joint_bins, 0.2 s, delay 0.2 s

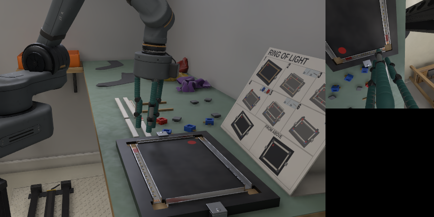R joints -3 78 21 110 -21 64 15, 284 -295 70, -8 7 -99, -97 24 9, 34. Torso joints 717. Base. Camera -425 -749 381, 83 47 -30, 50 -87 0

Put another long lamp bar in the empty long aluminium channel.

112 118 123 135 134 123 112 67 128 128 128 128
